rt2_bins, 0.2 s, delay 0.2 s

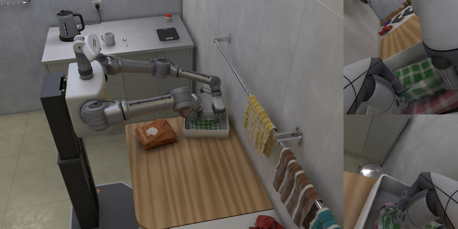R 629 155 41, -2 -7 -100, 46 88 -7, 0, tips 16 38 135, 26 52 135, 5 53 135, -11 52 131. L 760 128 40, -2 -6 -100, -6 100 -6, 0, tips 17 -41 134, 24 -57 136, 7 -56 135, -12 -52 131. Base. Camera 240 -1406 1400, 12 76 -63, 98 -18 -3

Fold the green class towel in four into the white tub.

0 128 128 130 130 126 128 188 127 123 129 128 134 128 128 134 128 128 131 128 128 128 130 128 128 128 188 128 133 129 128 123 128 128 124 129 128 127 127 128 128 128
